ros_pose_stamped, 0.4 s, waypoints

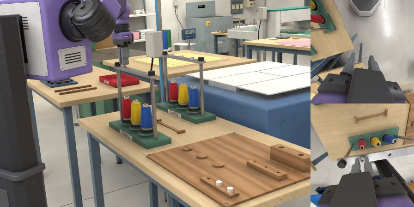R 497 23 289, 0 -1 -100, -42 -91 1, 15. L 360 330 361, 0 0 -100, -58 81 0, 41. Base. Camera -784 -1088 534, 77 58 -25, 59 -81 -6
right_pose: {position: {x: 0.4966, y: 0.0233, z: 0.2893}, orientation: {x: 0.976, y: -0.217, z: 0.000, w: 0.004}}
right_gripper: {position: 0.0154}
left_pose: {position: {x: 0.3602, y: 0.3303, z: 0.3609}, orientation: {x: -0.306, y: 0.952, z: -0.002, w: 0.001}}
left_gripper: {position: 0.0410}
base: {forward: 0.0000, left: 0.0000, turn_left: 0.000}

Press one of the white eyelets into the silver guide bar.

right_pose: {position: {x: 0.4966, y: 0.0238, z: 0.2849}, orientation: {x: 0.976, y: -0.217, z: 0.000, w: 0.004}}
right_gripper: {position: 0.0250}
left_pose: {position: {x: 0.3597, y: 0.3304, z: 0.3609}, orientation: {x: -0.306, y: 0.952, z: -0.002, w: 0.002}}
base: {forward: -0.0002, left: 0.0000, turn_left: 0.000}
